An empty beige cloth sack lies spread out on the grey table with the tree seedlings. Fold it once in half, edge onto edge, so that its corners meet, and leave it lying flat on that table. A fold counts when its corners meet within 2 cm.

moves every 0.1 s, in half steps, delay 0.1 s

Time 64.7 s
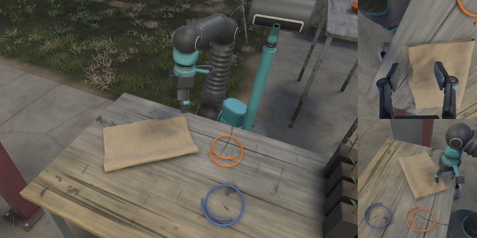C542 R504640427500600500518500402062e547609510

R500500500
R499498503500500500505
R497492509
R496484519502500499517
R492472534
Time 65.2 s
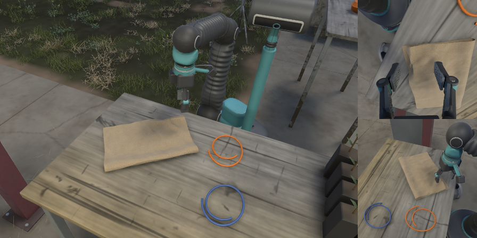C542 R504639428500600500518500402062e548609510

R488464544500498500529
R488460551
R489460548500500500512
R490468538
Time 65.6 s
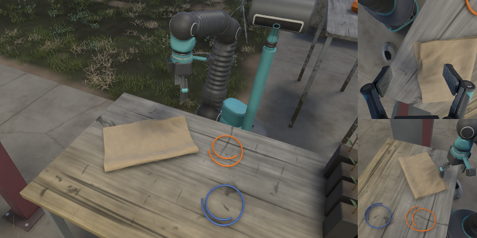C542 R502632437500600500519499402091e551609512

R492478527
R497490514
hold
R500500500
